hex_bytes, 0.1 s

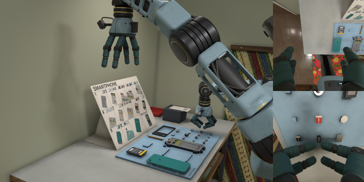R 373 465 1348, 8 99 15, -88 0 48, 9, tips 19 -13 109, 19 12 109, -19 12 109, -19 -13 109. L -42 87 842, 0 100 0, 48 0 88, 112, tips 19 66 131, 19 -66 131, -19 -66 131, -19 66 131. Base. Camera 497, 1 21 98, 100 -5 0

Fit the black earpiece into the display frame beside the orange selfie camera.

80B80582A8037F0800EB3800800800800800800800800800800800800800800800800800800000800800800800800800800800800800800800800800800
